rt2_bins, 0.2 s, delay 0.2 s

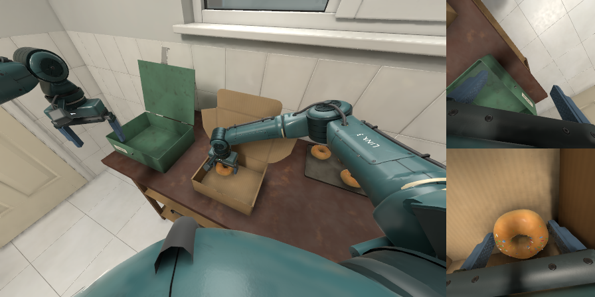R 513 -120 18, 15 -13 -98, 63 78 -1, 92. L 529 274 248, 0 0 -100, 0 100 0, 110. Base. Head -13 45. Camera 109 -18 554, 69 -16 -71, -22 -97 0

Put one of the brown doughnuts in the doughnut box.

0 119 124 159 128 128 126 41 128 128 128 128 128 128 0 128 128 128 128 128
